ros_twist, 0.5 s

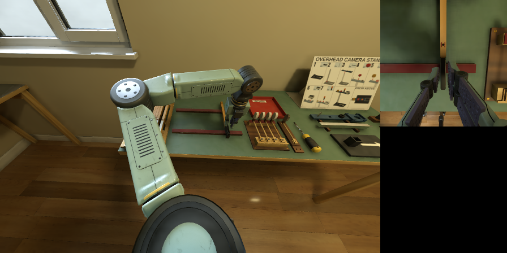R 671 -203 79, 17 -1 -99, -7 -100 0, 15. Camera 236 -2 518, 69 -1 -73, -2 -100 0

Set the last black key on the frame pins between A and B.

twist: {linear: {x: 0.001, y: 0.000, z: -0.032}, angular: {x: 0.00, y: 0.00, z: 0.00}}
gripper: {position: 0.015}
